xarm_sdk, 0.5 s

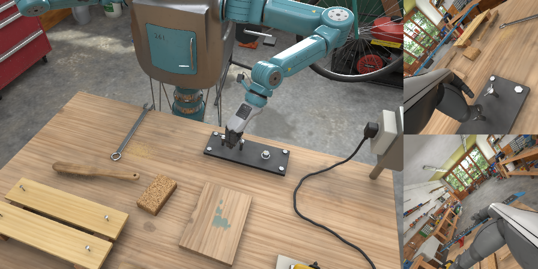R 449 -11 1339, 33 93 -13, 93 -35 -10, 96, tips 15 -12 123, 21 106 124, 4 106 125. L 454 341 920, 0 0 -100, -94 34 0, 10, tips 19 -31 124, 15 -68 125, 7 -43 74. Camera 1059 448 1609, -64 -23 -74, -34 94 0
right.set_servo_cartesian([449.0, -11.1, 1339.3, -142.2, -80.2, 32.2])
right.set_gripper_position(850)
right.move_thumb(15.0, -12.0, 123.1)
right.move_index(21.2, 105.6, 124.3)
right.move_middle(4.0, 106.3, 125.3)
left.set_servo_cartesian([453.7, 341.1, 920.2, 180.0, 0.3, -109.8])
left.set_gripper_position(89)
left.move_thumb(19.1, -30.7, 123.6)
left.move_index(14.9, -68.3, 125.1)
left.move_middle(6.6, -43.4, 74.0)

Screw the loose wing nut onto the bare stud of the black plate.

right.set_servo_cartesian([448.7, -10.7, 1339.3, -142.4, -80.2, 32.3])
left.set_servo_cartesian([452.5, 366.8, 919.1, 179.9, 0.1, -90.6])
left.set_gripper_position(169)
left.move_thumb(15.4, -21.9, 124.3)
left.move_index(14.8, -68.1, 125.0)
left.move_middle(6.5, -43.5, 74.2)
